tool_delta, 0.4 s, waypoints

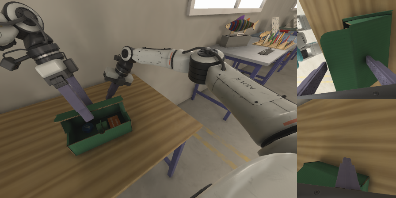R -215 375 469, -53 84 -9, 75 51 41, 0. L -206 268 277, 33 94 -14, -45 28 85, 110. Base. Camera 456, 0 63 78, 100 0 0

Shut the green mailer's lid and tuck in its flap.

R479436564500488500500 L500500500500500500500 B500500500
